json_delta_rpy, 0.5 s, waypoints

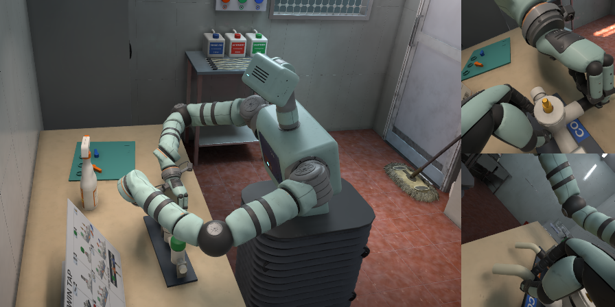R 427 5 52, -4 34 -94, -9 94 34, 3, tips 17 27 104, 15 47 105, 6 38 53. L 510 10 59, -41 12 -90, -10 98 17, 6, tips 10 -27 104, 12 -54 105, 5 -37 58. Base. Camera 676 1163 973, -28 -82 -50, -96 27 8

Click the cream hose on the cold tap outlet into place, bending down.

{"right": {"position": {"x": 2.2, "y": -0.8, "z": -0.2}, "rotation": {"roll": -0.1, "pitch": -0.4, "yaw": -0.5}, "grip": 0.00, "thumb": {"thumb_x": -2.1, "thumb_y": 19.5, "thumb_z": -7.2}, "index": {"index_x": 2.7, "index_y": -16.7, "index_z": -7.5}, "middle": {"middle_x": 0.0, "middle_y": -0.5, "middle_z": 0.6}}, "left": {"position": {"x": 0.9, "y": -1.2, "z": -0.5}, "rotation": {"roll": -0.1, "pitch": 0.7, "yaw": -0.5}, "grip": 0.09, "thumb": {"thumb_x": -0.3, "thumb_y": 0.5, "thumb_z": -0.2}, "index": {"index_x": 0.0, "index_y": -0.8, "index_z": 0.2}, "middle": {"middle_x": -0.1, "middle_y": 0.1, "middle_z": -0.3}}}
